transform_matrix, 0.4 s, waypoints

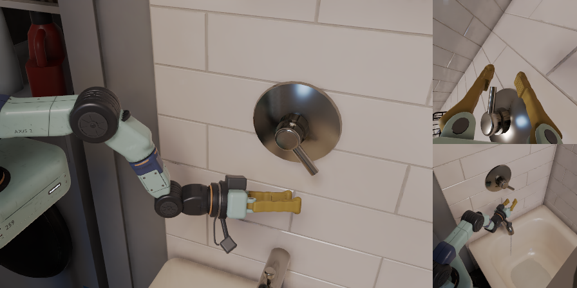R 545 259 859, 88 47 -10, -47 79 -41, 40. Camera 655 -381 1366, -32 80 -51, 93 38 1
matrix: 0.108 -0.466 0.878 0.545 -0.406 0.785 0.467 0.259 -0.907 -0.407 -0.104 0.859; gripper: 0.040

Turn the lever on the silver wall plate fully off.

matrix: 0.242 -0.436 0.867 0.572 -0.422 0.757 0.499 0.294 -0.874 -0.486 -0.001 0.927
